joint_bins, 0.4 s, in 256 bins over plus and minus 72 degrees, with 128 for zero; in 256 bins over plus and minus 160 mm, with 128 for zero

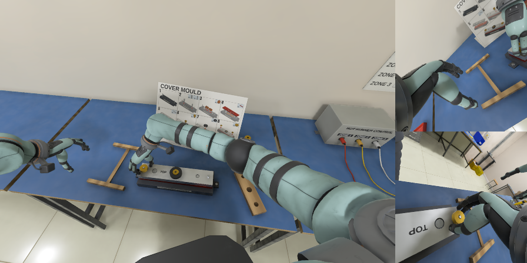R joints 60 8 -52 55 105 -80 -41, 467 81 73, 0 0 -100, -27 96 0, 37, tips 12 14 104, 20 65 106, 5 64 105. L joints 48 75 -56 107 78 -49 41, 500 274 172, 1 -7 -100, -92 39 -4, 70, tips 13 2 104, 20 -81 105, 5 -81 106. Torso joints 320. Base. Head -16 45. Camera 100 -21 649, 64 -19 -74, -27 -96 2

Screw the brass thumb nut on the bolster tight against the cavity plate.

128 128 128 127 128 128 127 83 128 132 127 128 122 128 128 123 128 128 128 128 128 128 128 128 220 128 128 128 128 128 128 128 128 128 128 128 128 128 128 128
